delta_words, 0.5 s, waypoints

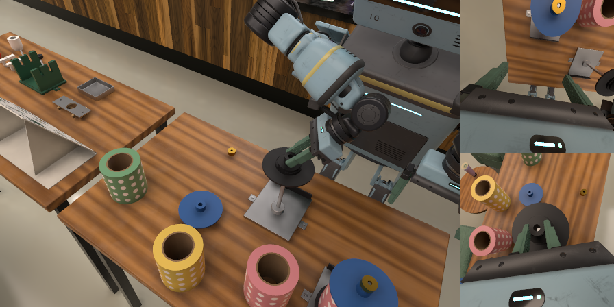R 166 543 514, -64 76 9, 14 1 99, 28. L 378 477 314, 0 100 0, -78 0 62, 110. Base. Camera 793, 2 72 69, 100 -3 0

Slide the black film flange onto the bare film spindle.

R down 129 away 6 tipaway 0 close 3 L up 1 B500500500
